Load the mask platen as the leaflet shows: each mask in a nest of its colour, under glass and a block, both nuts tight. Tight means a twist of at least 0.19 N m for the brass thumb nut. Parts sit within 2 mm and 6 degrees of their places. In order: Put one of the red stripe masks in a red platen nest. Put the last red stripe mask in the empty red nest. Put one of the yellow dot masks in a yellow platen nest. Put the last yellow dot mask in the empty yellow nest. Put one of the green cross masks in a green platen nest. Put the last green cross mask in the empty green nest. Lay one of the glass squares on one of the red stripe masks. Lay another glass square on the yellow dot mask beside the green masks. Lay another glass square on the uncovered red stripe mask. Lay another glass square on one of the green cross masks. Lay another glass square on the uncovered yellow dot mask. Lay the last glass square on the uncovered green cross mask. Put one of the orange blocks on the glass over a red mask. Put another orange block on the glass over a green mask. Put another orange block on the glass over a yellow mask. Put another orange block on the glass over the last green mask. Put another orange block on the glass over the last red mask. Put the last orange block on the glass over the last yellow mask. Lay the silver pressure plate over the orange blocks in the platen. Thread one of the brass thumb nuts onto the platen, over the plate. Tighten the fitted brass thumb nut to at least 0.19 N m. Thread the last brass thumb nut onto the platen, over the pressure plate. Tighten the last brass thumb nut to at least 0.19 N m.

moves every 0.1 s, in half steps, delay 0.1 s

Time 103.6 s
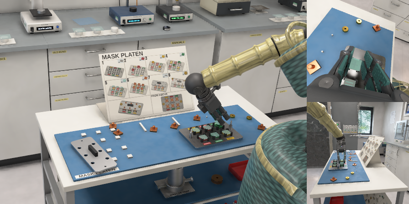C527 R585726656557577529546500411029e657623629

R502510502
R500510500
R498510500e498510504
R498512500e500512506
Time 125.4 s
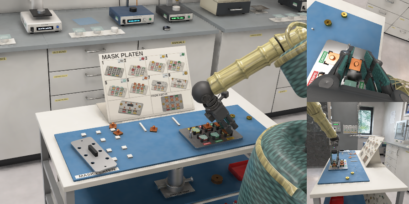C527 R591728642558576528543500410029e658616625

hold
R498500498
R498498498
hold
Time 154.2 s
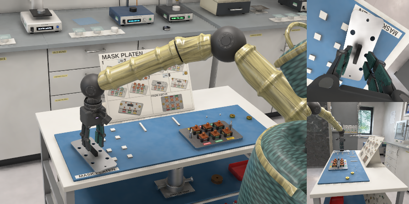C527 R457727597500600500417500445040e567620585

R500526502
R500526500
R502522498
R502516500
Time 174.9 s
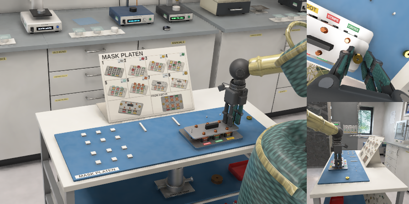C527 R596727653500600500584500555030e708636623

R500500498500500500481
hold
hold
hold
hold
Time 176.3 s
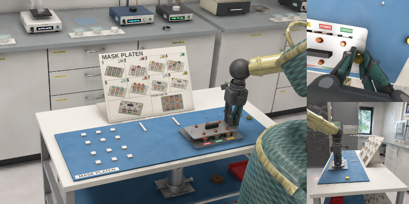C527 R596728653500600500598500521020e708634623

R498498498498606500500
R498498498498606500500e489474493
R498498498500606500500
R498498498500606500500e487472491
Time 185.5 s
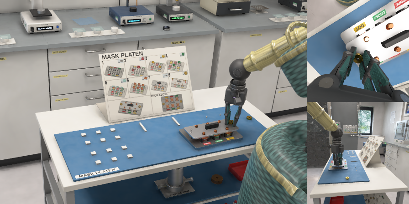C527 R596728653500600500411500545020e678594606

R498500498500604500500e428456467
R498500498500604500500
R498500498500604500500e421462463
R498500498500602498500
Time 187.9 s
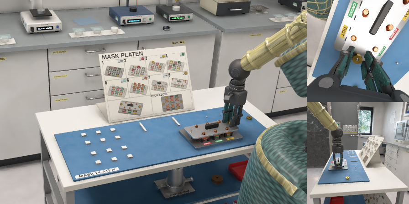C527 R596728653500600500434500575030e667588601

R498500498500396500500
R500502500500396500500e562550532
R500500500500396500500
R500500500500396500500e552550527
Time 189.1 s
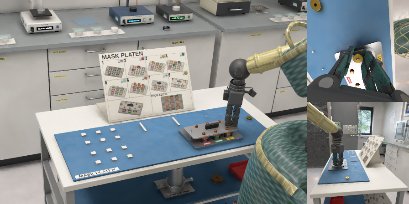C527 R596727653500600500496500400030e699618618

R498500498502396500500
R500500500500396500500e517534511
R500500500500396500500
R500500498500396500500e515532509
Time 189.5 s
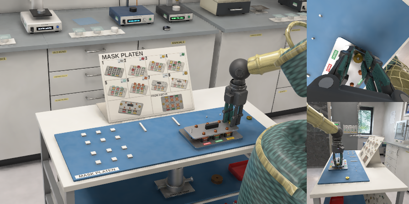C527 R596727653500600500568500427030e703625620

R498498498502396500500
R500500500502412500500e511524507
R500500500500430500500
R500500498500460500500
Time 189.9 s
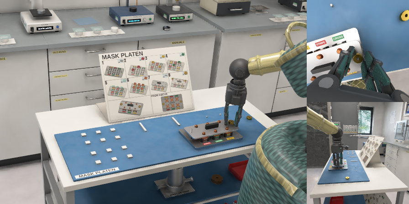C527 R596727653500600500600500492030e706631622

R498500498500486500500
hold
R498498500500500500481
R500500500
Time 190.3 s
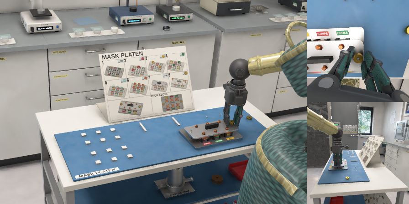C527 R596727653500600500599500511030e706632622

hold
hold
R498500498500504500500
R498500498500524500500e498498500
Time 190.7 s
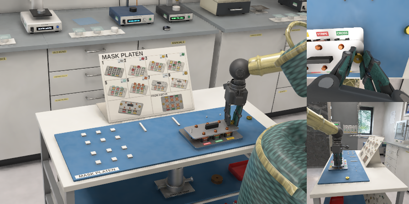C527 R596727653500600500599500510022e706632622

R498500498500550500500
R498500498500576500500e492484495
R498500498500596500500
R498500498500604500500e485474493
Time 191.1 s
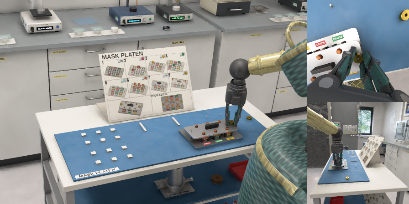C527 R596727653500600500597500476022e706630621

R498500498498606500500
R498500498498604500500e483470491
R498500498500606500500
R498500498500606500500e481468489
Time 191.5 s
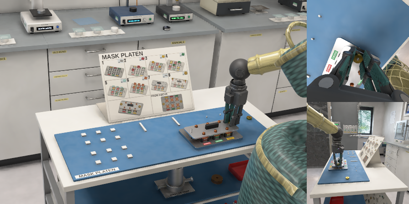C527 R596728653500600500552500415021e702623619

R498500498498606500500
R498500498498606500500e477464488
R498500498498604500500
R498500498498604500500e471460484
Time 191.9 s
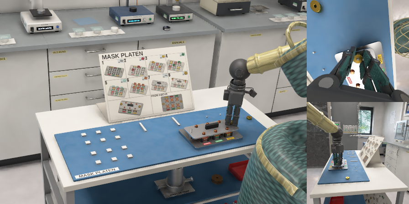C527 R596728653500600500475500403021e698616617

R498500498498606500500e469460484
R498500498498604500500
R498500498498606500500e460456479
R498500498498606500500
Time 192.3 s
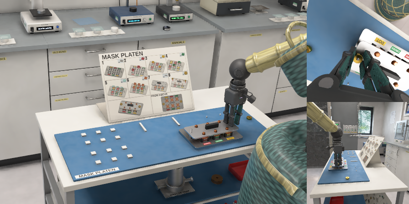C527 R596728653500600500414500449021e690606613

R498500498500606502500e452454475
R498500498500604500500
R498500498498604500500e442454472
R498500498498606500500
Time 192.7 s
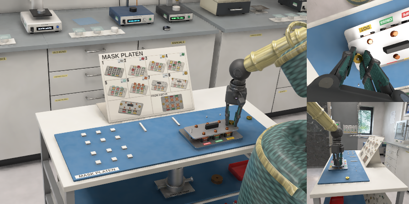C527 R596728653500600500404500526021e680596607

R498500498500604500500e432456467
R498500498500604500500
R498500500500606500500e423462465
R498500500500606500500
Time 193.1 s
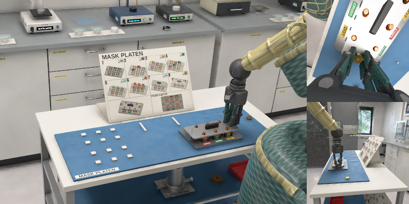C527 R596728653500600500451500587021e665586600

R498500500500602500500e419470465
R498500500500588498500
R498500500500568498500
R498500500500540500500
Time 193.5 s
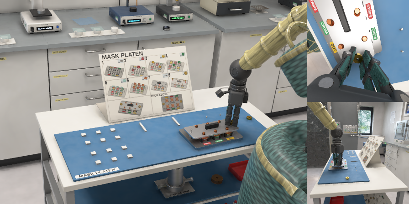C527 R596728653500600500524500597021e649580592

R498500500500514500500e479496491
hold
hold
R498500500500498500510
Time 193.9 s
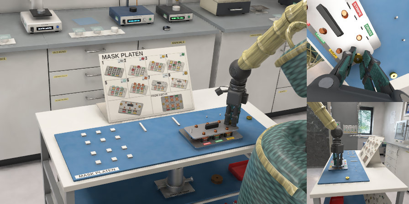C527 R596728653500600500541500591021e643578589

R498500500500498500508
hold
hold
R500498498500496500500
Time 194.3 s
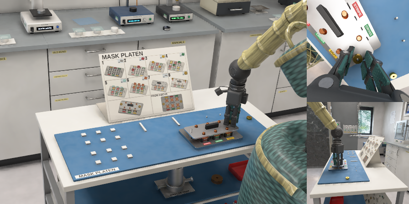C527 R596728653500600500541500591029e643578590

R500500498500476500500
R500500500500450500500
R500500500500424500500e560516528
R500500500500406500500e577524535
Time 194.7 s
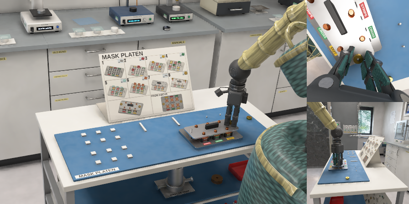C527 R596728653500600500515500599029e651580593

R500500498500396500500e583532537
R500500498502396500500e581536537
R500498500502396500500
R500498500500396500500e575544537
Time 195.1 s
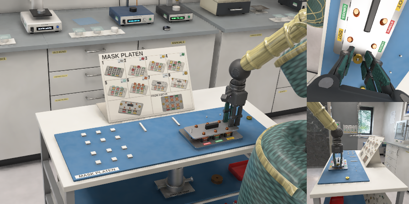C527 R596728653500600500450500587029e664586599

R498500500500394500500
R500502500500396500500e566550534
R500500498502396500500e562552532
R500498498502396500500
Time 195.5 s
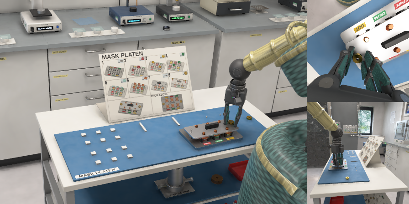C527 R596728653500600500403500525029e679595607

R500500500500396498500e550550527
R498500500500396498500
R498502500500396500500e542550523
R500500498500394500500
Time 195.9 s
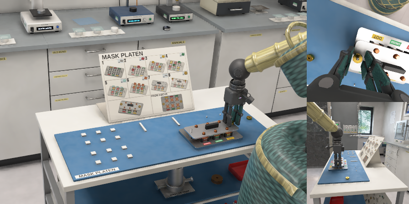C527 R596728653500600500414500449029e690606612

R500500498500396500500e535544520
R498498500502396500500
R500500500502394500500e529542516
R500500498500394500500
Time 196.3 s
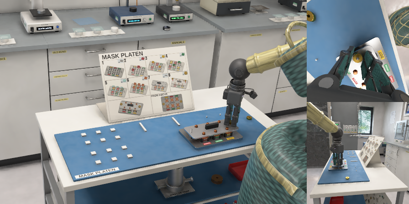C527 R596727653500600500486500401029e699618618

R500500498500396500500e523538512
R498500500502396500500
R500500500502396500500e517534511
R500500498500396500500
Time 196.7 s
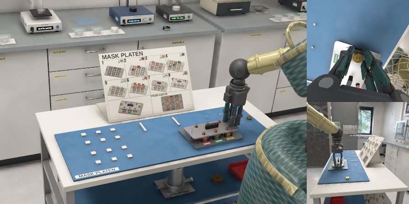C527 R596727653500600500561500421029e703625620

R500500498500396500500e515530509
R498498500502398500500
R500500500502410500500e511526507
R500500498500430500500
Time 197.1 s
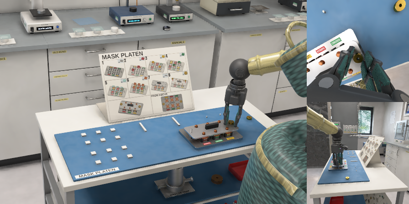C527 R596727653500600500597500477029e705629621

R500500498500460500500
R498498500500486500500
hold
R500500500500500500482
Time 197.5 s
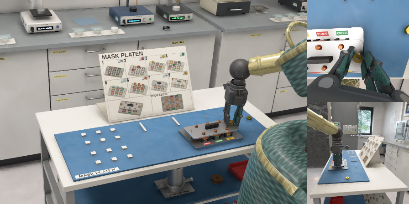C527 R596727653500600500599500511029e707632622

R500500500
hold
hold
R498498498500504500500
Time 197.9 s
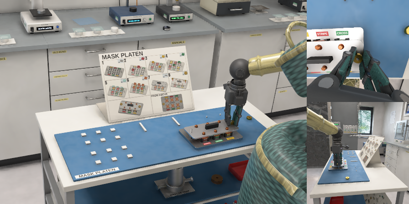C527 R596728653500600500599500511020e707632622

R498498498500524500500
R498498498500550500500e494490498
R498498498500576500500
R498498498500594500500e487478493
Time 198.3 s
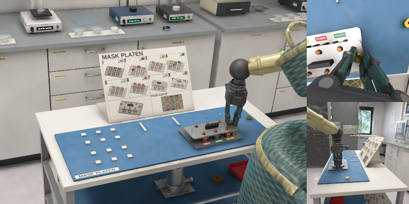C527 R596728653500600500600500492020e706631622

R498498498498602500500
R498498498498604500500e485472491
R498498498500604500500
R498498498500606500500e483470491
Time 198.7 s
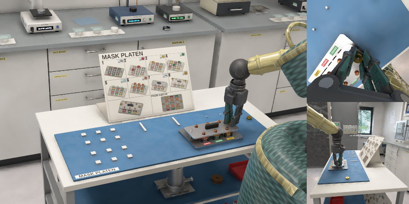C527 R596728653500600500568500427020e703625620

R498498498498606500500
R498498498498604500500e479466489
R498498498500604500500
R498498498500604500500e473462486
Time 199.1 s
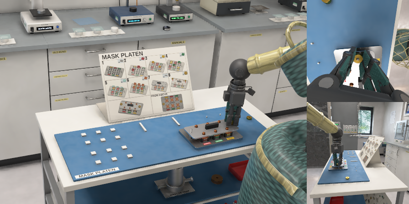C527 R596728653500600500496500400020e699618618

R498498498498604500500
R498498498498604500500e467458482
R498498498500604500500
R498498498500604500500e460456479
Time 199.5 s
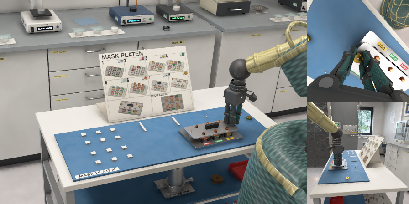C527 R596728653500600500426500432020e693609614

R498498498498604500500
R498498498498606500500e450452475
R498498498500604500500
R498498498500602500500e442452472
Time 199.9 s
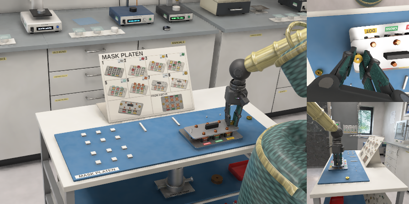C527 R596728653500600500400500505020e684599609

R498498498500592500500
R498498500500578500500e450466475
R498498500500564500500
R498498500500552500500
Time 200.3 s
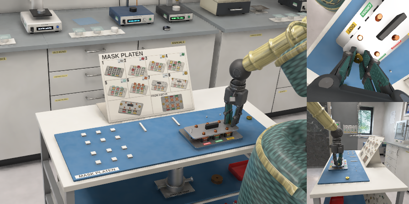C527 R596728653500600500430500572020e670589602

R498498500500546500500e469482486
R498498500500544500500
R498498500500544500500
R498498500500544500500
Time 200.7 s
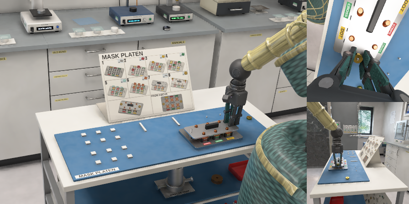C527 R596728653500600500459500591020e662585598

R498498500500544500500e469488484
R498498500500542500500
R498498500500534500500
R498498500500524500500
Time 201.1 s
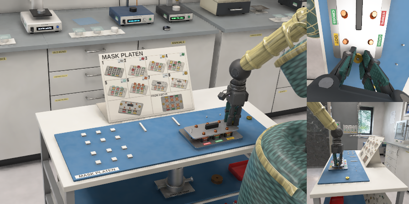C527 R596728653500600500486500599020e658583596

R498498500500516500500
R498498500500514500500
R498498500500516500500
R498498500500516500500e492496497
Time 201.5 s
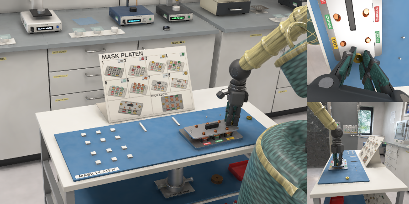C527 R596728653500600500500500600020e654581594

R498500500500516500500
R498500500500516500500
R498500500500516500500
R498500500502516500500
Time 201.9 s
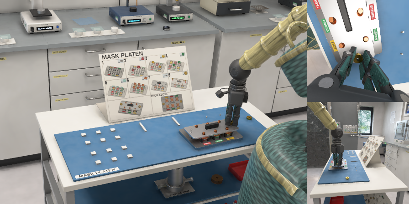C527 R596728653500600500512500599020e651581594

R498500500502516500500
R500500500500494500500
hold
hold
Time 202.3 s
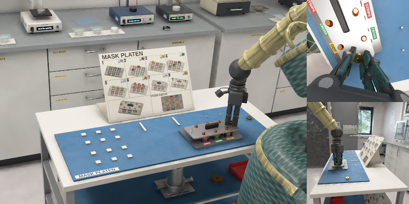C527 R596728653501600500517500598021e650580592

hold
hold
R498500500500506500500
R498500500500510500500
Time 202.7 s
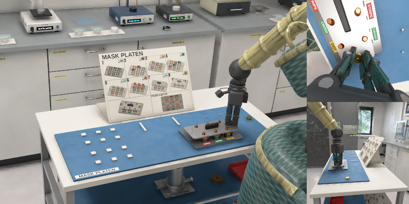C527 R596728653500600500515500599020e650580593

R498500500500510500500
R500500500500508500500
hold
hold
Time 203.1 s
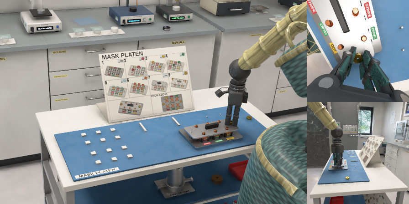C527 R596728653500600500520500598021e649580592

hold
R498500500500502500513
hold
hold
